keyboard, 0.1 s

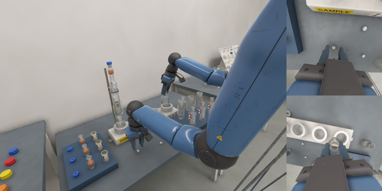R 111 342 846, -26 95 19, 58 -1 82, 31. L -75 490 539, -8 99 15, 89 0 45, 33. Camera 533, -4 39 92, 100 9 0

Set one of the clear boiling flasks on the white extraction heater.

R> a19 f3 s8 x10
